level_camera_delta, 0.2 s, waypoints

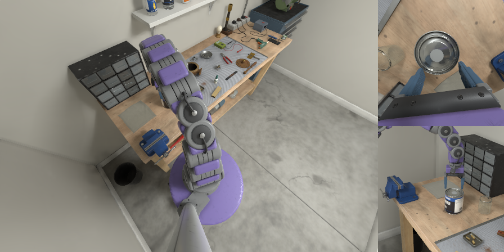R -188 664 616, 0 100 0, 19 0 -98, 83. Base. Camera 804, 0 88 47, 100 0 0

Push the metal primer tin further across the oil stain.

R506493491500457500500 B500500500
